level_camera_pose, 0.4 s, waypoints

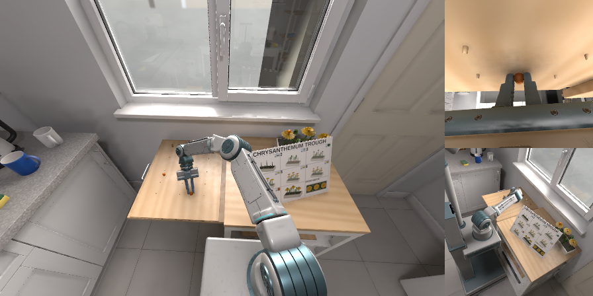R -170 776 430, 15 72 -68, 98 0 22, 14. Base. Head 3 46. Camera 769, 0 72 70, 100 0 0
R457694357515572432598500522014 B500500500 E500500

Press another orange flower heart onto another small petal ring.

R457686358513574434598500520000
